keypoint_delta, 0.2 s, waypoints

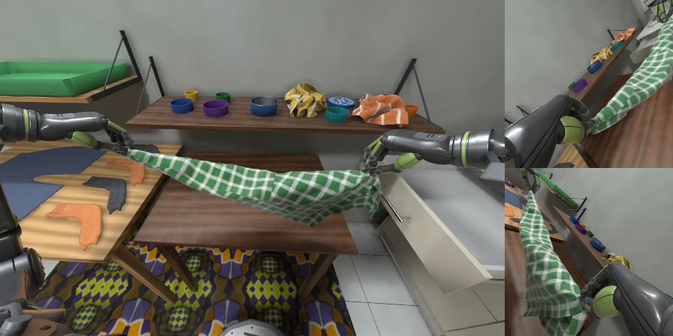R 281 261 309, -21 93 29, -55 -36 75, 0, tips 15 38 124, 22 49 125, 4 50 125, -13 47 122, -28 49 109. L -336 244 358, 23 93 28, -59 37 -72, 0, tips 21 -55 120, 20 -69 125, 4 -43 122, -13 -54 121, -28 -56 109. Base. Head 10 40. Camera 1342, 0 64 76, 100 0 0

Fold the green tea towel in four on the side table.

R495521498502502495502502495t504532484i497481491m501491495r500501500l500500500 L498518498497502497497503498t498482489i500516496m501502498r500500500 B500500500 E501500
